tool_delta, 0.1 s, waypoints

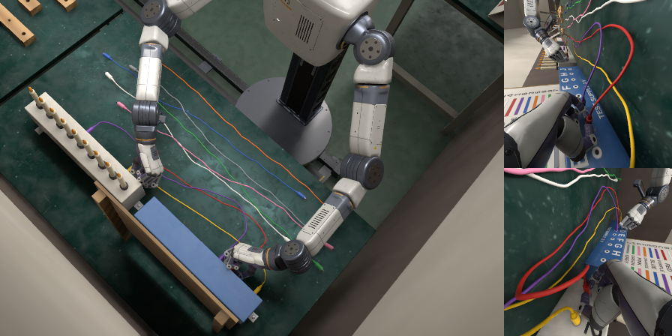R -219 1443 482, -57 64 -52, 74 12 -66, 2, tips 21 34 106, 19 57 107, 7 45 63, -10 43 56, -22 42 51. L 64 1442 220, -53 67 -52, 70 0 -71, 1, tips 19 -35 106, 20 -58 108, 7 -45 62, -10 -43 55, -22 -42 51. Base. Camera 1490, 8 93 35, 100 -9 0

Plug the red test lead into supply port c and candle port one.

R510500494501503501502t500499500i500502500m500500501r500499500l501500500 L499500504500502500499t501482489i502517489m500500501r500500500l501501501 B500500499
